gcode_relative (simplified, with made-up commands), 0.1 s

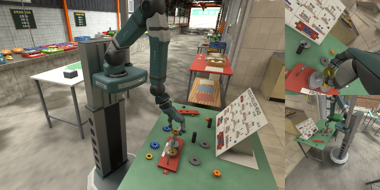R 461 61 137, 0 0 -100, 99 11 0, 26, tips 15 26 124, 24 68 125, 6 67 125. Base. Camera 795 -515 652, -64 64 -44, 70 71 1

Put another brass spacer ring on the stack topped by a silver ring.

G91 G1 X-0.3 Y-0.1 Z-7.7 A0.0 B0.0 C0.0 S11.5
